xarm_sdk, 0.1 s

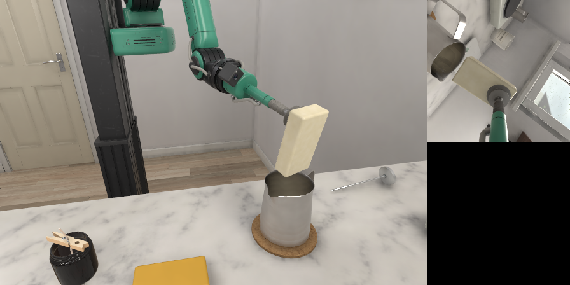R 312 -632 227, 36 -91 -20, 65 10 75, 0. Camera 132 -969 360, 13 90 -42, 99 -16 -3
arm.set_servo_cartesian([312.1, -632.0, 226.9, 104.9, 38.9, 31.3])
arm.set_gripper_position(0)

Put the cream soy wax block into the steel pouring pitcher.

arm.set_servo_cartesian([310.6, -633.5, 209.9, 104.9, 38.9, 31.3])
